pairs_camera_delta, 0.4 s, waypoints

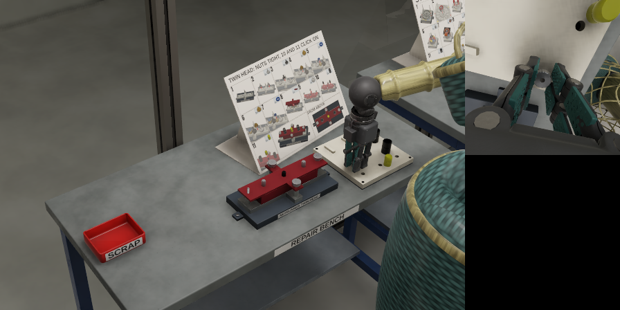R 353 18 1897, 1 80 61, 59 48 -64, 21. Base. Camera 1211, 0 -80 -60

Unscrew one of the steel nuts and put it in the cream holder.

position x=-1 y=+9 z=+6 rotation rx=+0.1 ry=-0.2 rz=+0.0 grip=-21 | base forward=+0 left=+0 turn_left=+0.0
